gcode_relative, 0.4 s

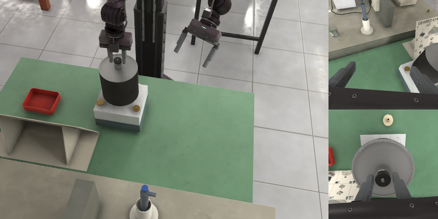R 500 2 1108, 0 0 -100, -8 100 0, 38. L 496 274 1179, 70 -32 -64, -42 -91 0, 110. Base. Camera 1376 309 2025, -59 -8 -80, -18 98 4

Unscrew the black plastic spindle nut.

T1 G91 G1 X-0.2 Y0.2 Z-0.4 A0.1 B-0.1 C0.0 S15.7
